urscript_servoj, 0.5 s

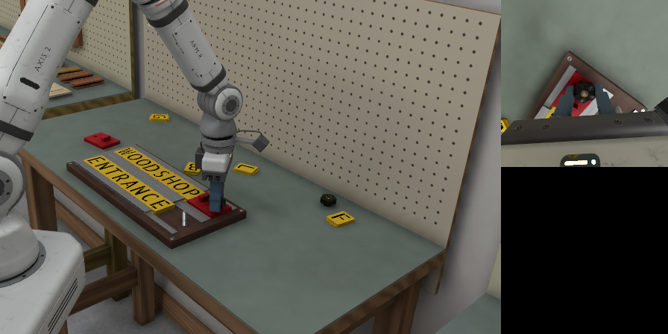R joints 49 26 121 0 33 43, 352 -334 46, 0 0 -100, -100 2 0, 33. Torso joints 499. Base. Camera -721 -470 651, 90 6 -43, 9 -99 6
servoj([0.8511, 0.4608, 2.1107, -0.0084, 0.5685, 0.7491])
rq_move(177)
set_torso([0.499])
set_base([0.000, 0.000, 0.0000])

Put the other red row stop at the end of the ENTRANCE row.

servoj([0.8511, 0.4475, 2.1091, -0.0078, 0.5829, 0.7327])
rq_move(143)
